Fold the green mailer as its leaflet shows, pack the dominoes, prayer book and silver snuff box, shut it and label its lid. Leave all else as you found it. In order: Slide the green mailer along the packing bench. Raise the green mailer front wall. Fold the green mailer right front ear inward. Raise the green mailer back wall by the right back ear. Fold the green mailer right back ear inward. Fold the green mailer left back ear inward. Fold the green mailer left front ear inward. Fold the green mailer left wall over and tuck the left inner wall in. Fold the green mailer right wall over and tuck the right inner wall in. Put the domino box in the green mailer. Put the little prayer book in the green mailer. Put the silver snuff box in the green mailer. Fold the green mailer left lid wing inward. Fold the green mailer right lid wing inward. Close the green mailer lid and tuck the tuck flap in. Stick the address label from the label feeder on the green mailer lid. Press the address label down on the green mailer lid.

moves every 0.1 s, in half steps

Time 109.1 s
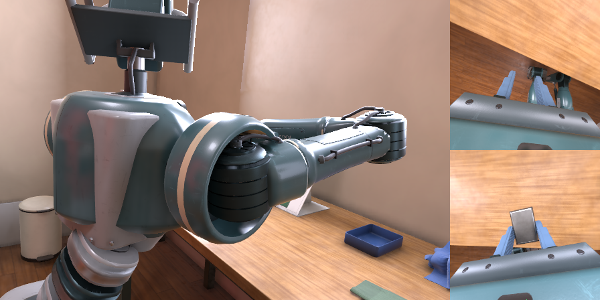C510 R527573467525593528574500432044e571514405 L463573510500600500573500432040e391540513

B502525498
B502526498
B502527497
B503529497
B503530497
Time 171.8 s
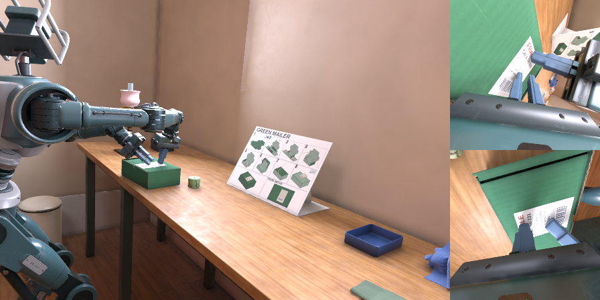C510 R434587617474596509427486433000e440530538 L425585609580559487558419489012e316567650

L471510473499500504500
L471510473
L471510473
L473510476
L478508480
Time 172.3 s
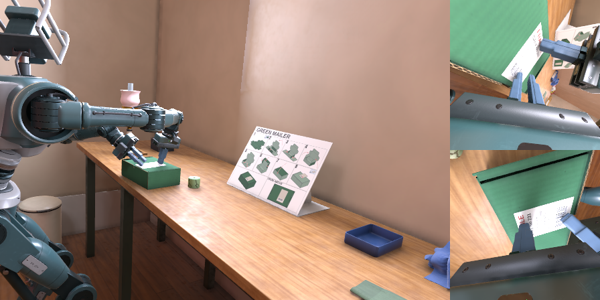C510 R434587617474596509427486433000e440530538 L419586604580559488558419489013e313569649

L483508486
hold
L496508496
hold
R506506500500500500540 L497506497497500503540
R506496500500500500540 L497496497497500503540
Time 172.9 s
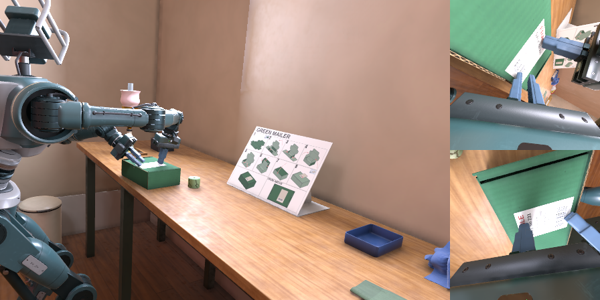C510 R434587617473596509427486433000e440530538 L418586603580559487558419489015e312569649

R508480503501500499540 L499482499499500504540
R514464495501500499540 L493470513499500504536
R517448475500500500540 L487458532
R529448447500500500534 L471458556
R539458423 L457470576
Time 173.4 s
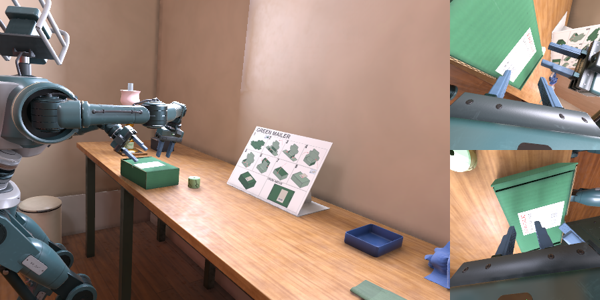C510 R438578612474596509427487433044e443525532 L415577609579560487559420490060e309564653

R545464409 L449476588e412448530
R545466403 L446480591e408444523
R545468403 L448480593
R545468406 L448482590
R541472419 L455484580
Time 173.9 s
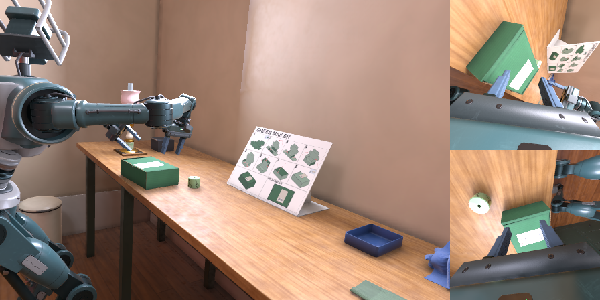C510 R450569587474596510427487433060e451522508 L401571633579560487559420490060e286550657

R531478437 L464488560
R516488462 L480494537
R507496485 L493498515
hold
hold
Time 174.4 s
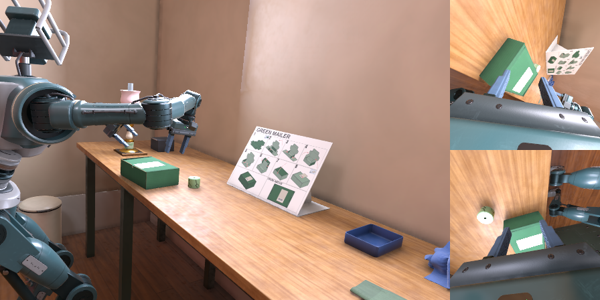C510 R455566578474596510427487433060e451521500 L396569642579560486559420490060e278546657

hold
hold
hold
L500502497
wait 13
L501500499
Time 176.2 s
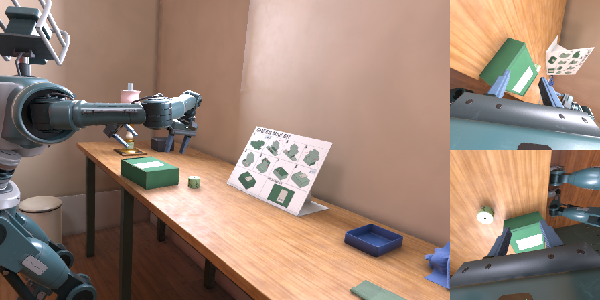C510 R455566578474596509427487433060e451521500 L396570641579560487559420490060e279546657

done
